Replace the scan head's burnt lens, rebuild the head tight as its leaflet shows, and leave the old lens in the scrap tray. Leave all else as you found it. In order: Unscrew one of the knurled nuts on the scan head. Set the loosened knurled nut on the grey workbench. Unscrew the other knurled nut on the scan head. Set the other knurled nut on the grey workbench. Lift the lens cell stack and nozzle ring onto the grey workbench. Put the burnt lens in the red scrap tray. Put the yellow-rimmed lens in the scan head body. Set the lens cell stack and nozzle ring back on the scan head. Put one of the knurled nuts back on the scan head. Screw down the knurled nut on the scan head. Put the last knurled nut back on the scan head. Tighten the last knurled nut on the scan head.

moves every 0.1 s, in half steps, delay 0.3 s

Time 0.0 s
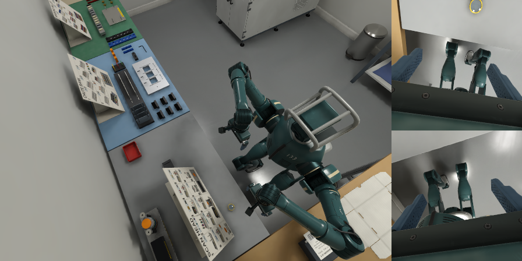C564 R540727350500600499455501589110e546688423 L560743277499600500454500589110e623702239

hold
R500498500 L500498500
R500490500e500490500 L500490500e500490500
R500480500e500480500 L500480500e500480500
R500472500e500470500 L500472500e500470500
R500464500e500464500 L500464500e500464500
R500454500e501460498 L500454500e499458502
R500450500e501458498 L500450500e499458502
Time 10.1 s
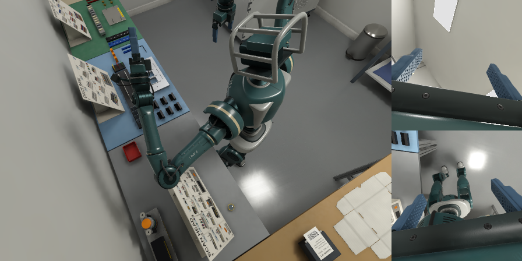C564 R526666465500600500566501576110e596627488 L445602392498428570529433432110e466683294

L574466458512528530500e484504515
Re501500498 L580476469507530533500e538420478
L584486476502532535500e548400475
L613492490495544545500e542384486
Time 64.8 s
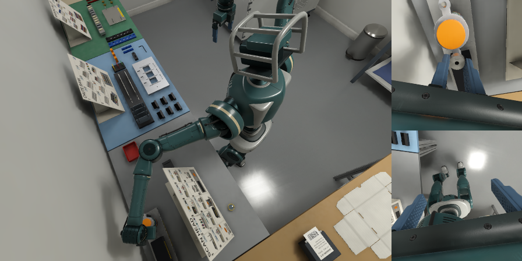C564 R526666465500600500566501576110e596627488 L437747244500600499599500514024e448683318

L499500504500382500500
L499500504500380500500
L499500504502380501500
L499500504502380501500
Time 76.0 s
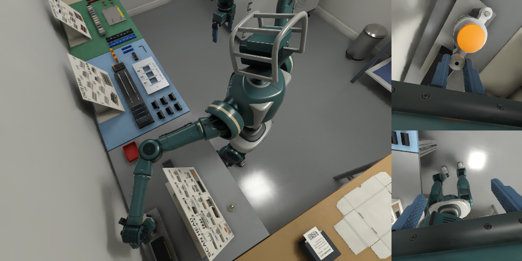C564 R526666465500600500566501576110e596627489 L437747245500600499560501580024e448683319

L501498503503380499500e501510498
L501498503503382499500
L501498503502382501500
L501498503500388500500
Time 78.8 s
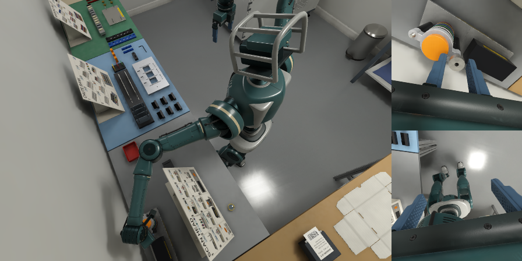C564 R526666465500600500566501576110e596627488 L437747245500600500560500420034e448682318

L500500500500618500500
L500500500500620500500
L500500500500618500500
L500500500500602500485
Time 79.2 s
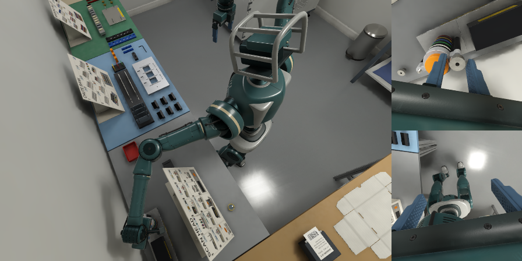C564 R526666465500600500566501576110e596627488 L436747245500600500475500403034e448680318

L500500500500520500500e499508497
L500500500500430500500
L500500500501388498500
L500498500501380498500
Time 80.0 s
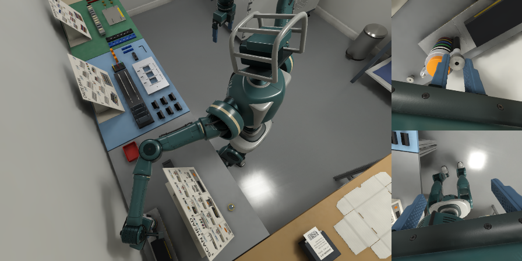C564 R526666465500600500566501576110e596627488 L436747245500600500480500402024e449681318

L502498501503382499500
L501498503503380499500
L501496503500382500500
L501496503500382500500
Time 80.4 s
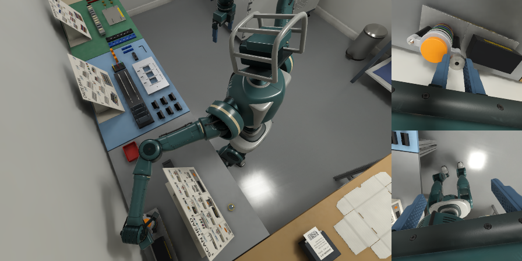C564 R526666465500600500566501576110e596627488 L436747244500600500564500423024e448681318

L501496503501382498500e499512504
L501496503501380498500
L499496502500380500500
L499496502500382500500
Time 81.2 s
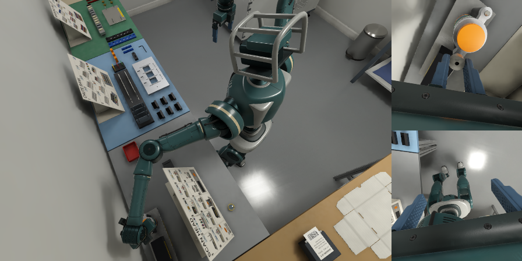C564 R526666465500600500566501576110e596627488 L437747245500600500560500580024e448683319

L497494501500380500500
L498494499500382500500
L498494499499382502500
L500496500499390502500e498510499
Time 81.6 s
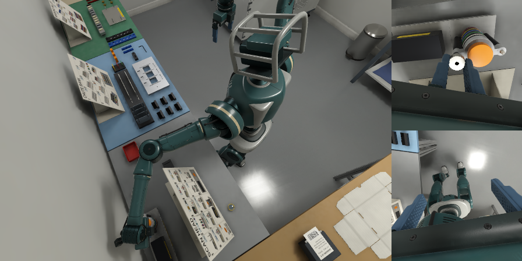C564 R526666465500600500566501576110e596627488 L437747245500600500475500597024e448684319

L500500500500430500500
hold
L500500500500496500500
hold
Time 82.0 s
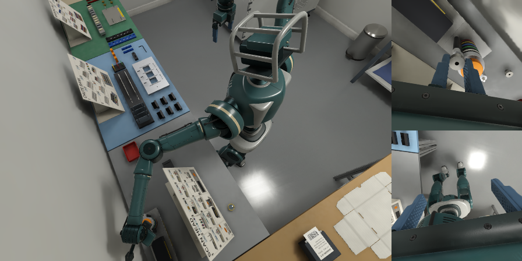C564 R526666466499600500566501575110e596627488 L437746245500600500412500548024e448685319

hold
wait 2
L500478500500504500500
L499458504500508500500
L494452526500518500500
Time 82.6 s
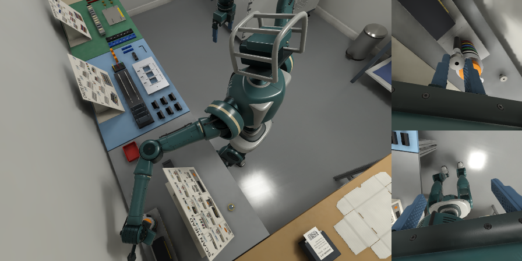C564 R526666465500600500566501576110e596627488 L437746245500600500410500544024e448685319

L491460550500528500500
L486482576500530500500
L482504592500530500500
L480516597501530498500
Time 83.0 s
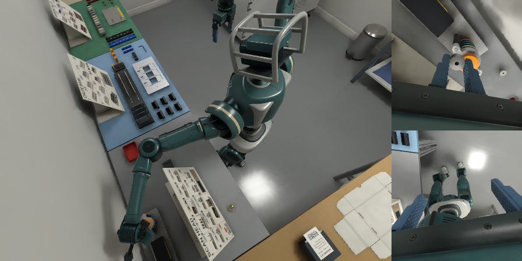C564 R526666465500600500566501576110e596627488 L436739247500600500413500550024e447683321

L482518598501528498500
L482518598503528499500
L482518598503528499500
L482518598500528500500
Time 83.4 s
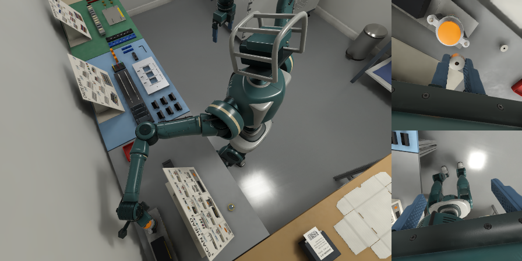C564 R526666466500600500566501576110e596627488 L432738265499600499427500568024e442682340

L482518598500528500500
L482518598501530498500
L481524594501530498500
L485542580500532500500
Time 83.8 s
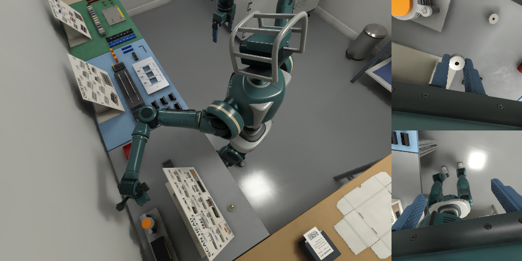C564 R526666465500600500566501576110e596627488 L428742287500600500443500582024e442682361

L488564564502534501500
L491582540502532501500
L495594518500530500500e506556507
L499596504500530500500
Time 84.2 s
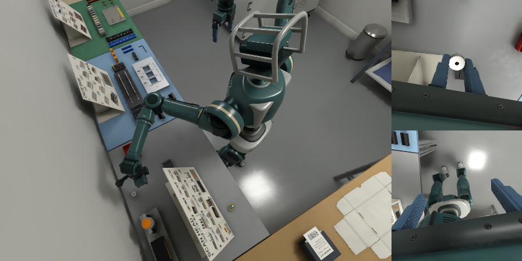C564 R526666466500600500566501576110e596627488 L424748307500600500464500593024e447685378

L500592500500528500500
L500574500499520502500
L500554500499512502500
L500536500
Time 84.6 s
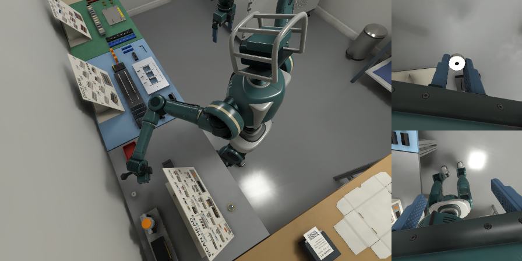C564 R526666466500600500566501575110e596627488 L423768313500600500488500599024e448696381

L501526498
L501514498
hold
hold
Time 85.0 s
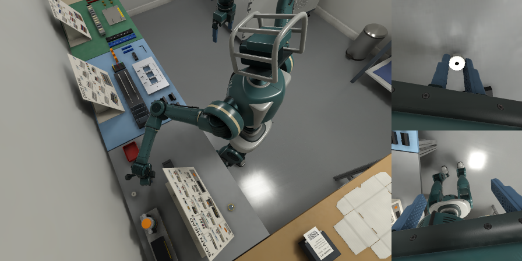C564 R526666466499600500566501576110e596627488 L423781313500600500498500600024e449703379

hold
L498502499500500500500
hold
hold
hold
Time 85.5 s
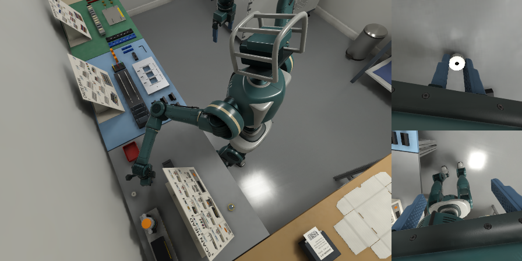C564 R526666466499600500566501576110e596627488 L423782313499600500498500600024e449703379

L500500500
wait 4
L500502500500500500516
L500504500
L502504501
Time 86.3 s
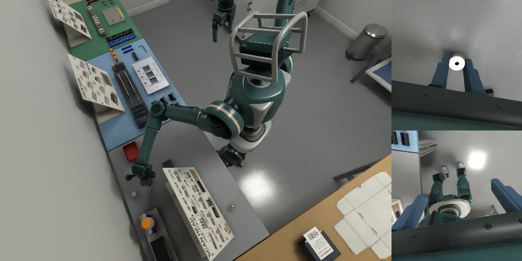C564 R526666466500600500566501576110e596627488 L423782313499600500498500600024e449703379

hold
hold
hold
hold
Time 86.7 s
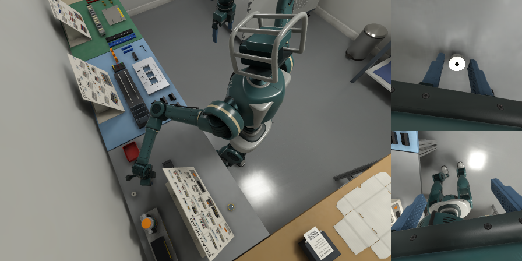C564 R526666465500600500566501576110e596627488 L423783313499600500498500600040e449703379

hold
L497502501
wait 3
L500478500501504498500
L501454498501512498500
L499440487500522500500
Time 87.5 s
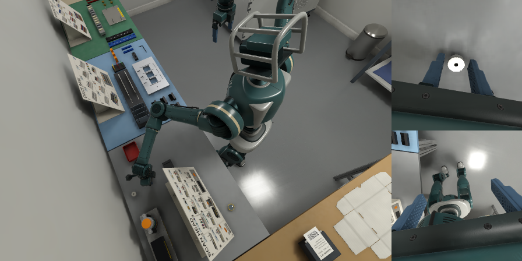C564 R526666466500600500566501576110e596627488 L423783313499600500498500600040e449704379

L496436471500532500530
L491444445500536500500
L489458427500536500500
L490462419500538500500
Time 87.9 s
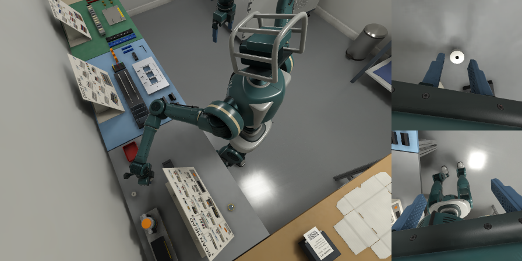C564 R526666466500600500566501576110e596627488 L423775312500600500507500600040e448700379

L493462418500538500500
L497462418499538502500
L503462420499536502500
L508462422500536500500
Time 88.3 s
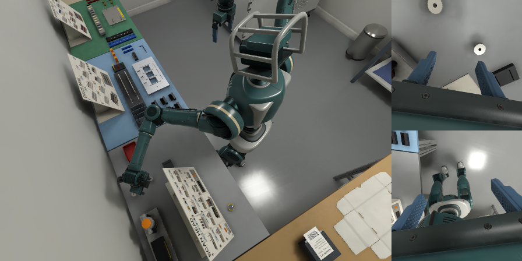C564 R526666465500600500566501576110e596627488 L421764297500600500535499594070e444697367

L515462422500538500500
L521462422499538502500
L527464423499536502500
L531464424498536499500
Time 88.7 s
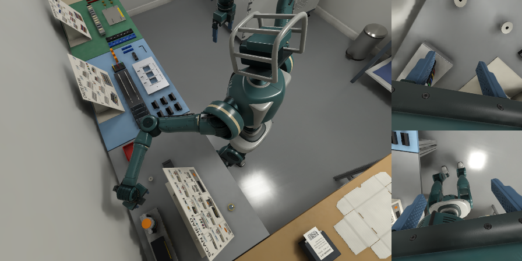C564 R526666466499600500566501576110e596627488 L422756280500600501560499580070e442694351

L531464430498534499500e512498436
L525472445499528502500e511496449
L519482462499520502500
L510490480500510500500
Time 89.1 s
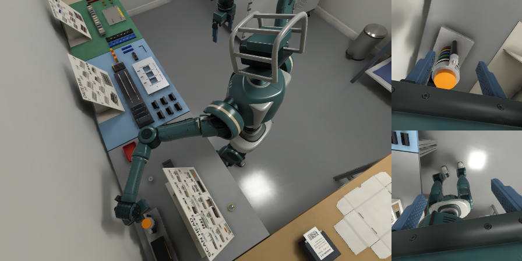C564 R526666465499600500566501576110e596627488 L427748263500600500580500560070e443691336

hold
hold
hold
L502524501500502500500
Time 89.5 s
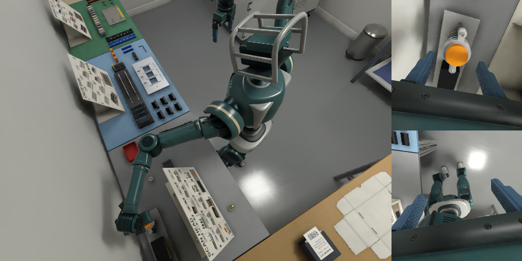C564 R526666466500600500566501575110e596627488 L432743254500600500588500547070e445690327

L504548500
L503564499500502500500
L501570498
L500570500
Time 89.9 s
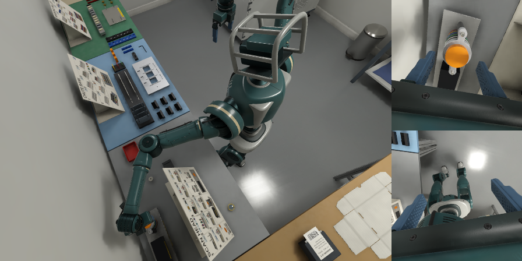C564 R526666466499600500566501576110e596627488 L432746254500600500589500546070e445691327

L500564500
L500552500
L500536500
L500518500
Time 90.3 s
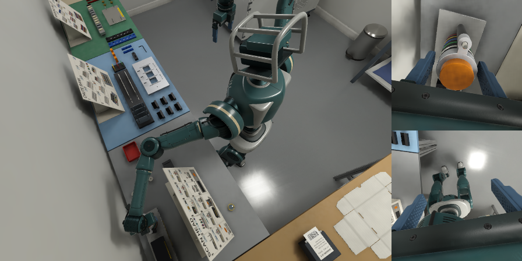C564 R526666465499600500566501576110e596627488 L432761254500600501589500546070e446695326

hold
hold
L500500500498500499474
hold
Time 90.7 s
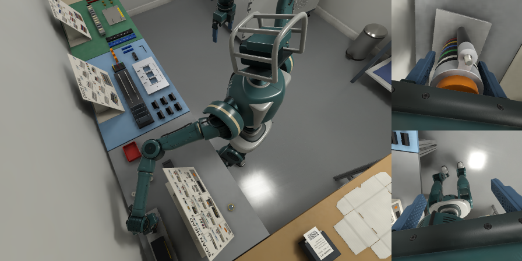C564 R526666466500600500566501576110e596627488 L432768254500600500589500546070e446698325

L500500500500500500500
hold
hold
hold
hold
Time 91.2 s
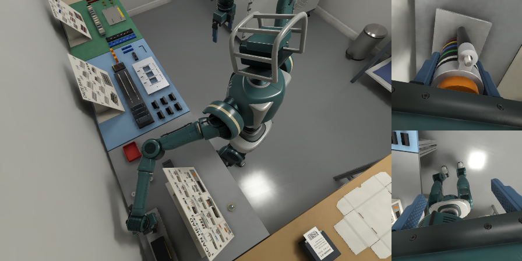C564 R526666466500600500566501576110e596627488 L432768254500600500589500546056e446698326

hold
L500476500
L500452500e496490509
L500434500
L502424501
L502424501
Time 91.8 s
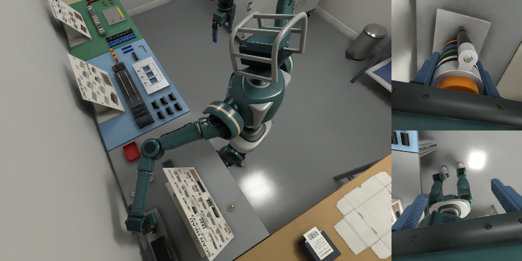C564 R526666465500600500566501576110e596627488 L432765253500600500589500546056e446697326

L499426504
L494430521
L490440543
L482474570
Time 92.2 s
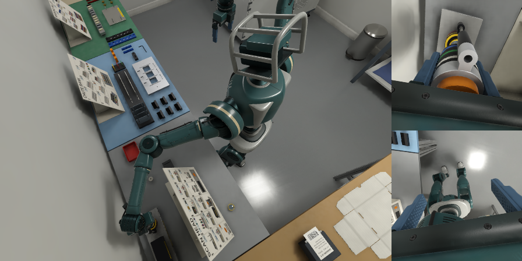C564 R526666465500600500566501576110e596627488 L432749254500600500589500546056e445693328

L476508591
L474528601e491520595
L476532598
L479546588
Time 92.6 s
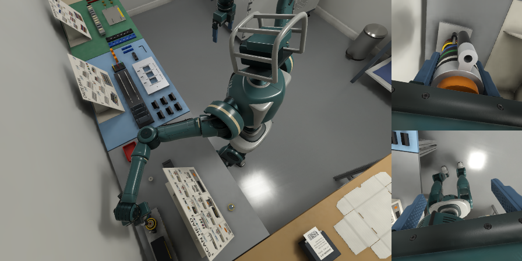C564 R526666465500600500566501576110e596627488 L429741265500600500589500546056e443689337

L482562575
L488582549
L494596528
L498600510
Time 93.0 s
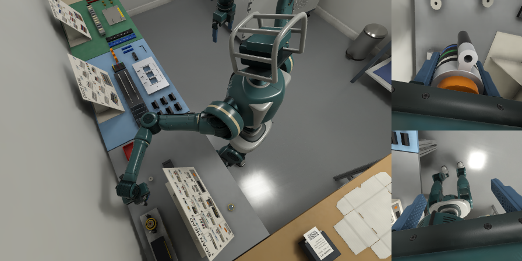C564 R526666466500600500566501576110e596628488 L424750285500600500589500546056e442694357

L499596502
L501578498
L501560498e510536491
L502540501
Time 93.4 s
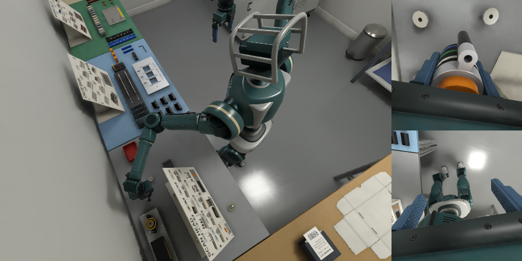C564 R526666465500600500566501576110e596628488 L422772291500600500589500546056e444702362

L501526503
L500512500
hold
hold
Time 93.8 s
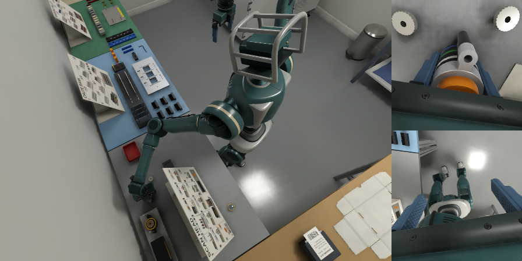C564 R526666465500600500566501576110e596627488 L422785291500600500589500546056e446710360

L498500499
hold
hold
hold
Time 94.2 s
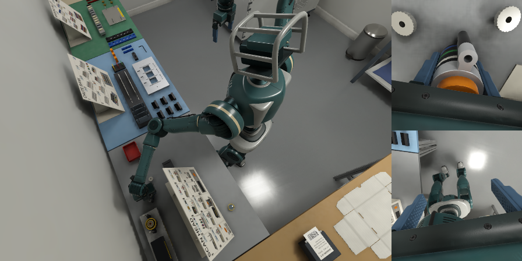C564 R526666466499600500566501575110e596627488 L422785291500600500589500546056e446710359

L500498500
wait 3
L500498500500500500514
L500502500
L502506501
hold
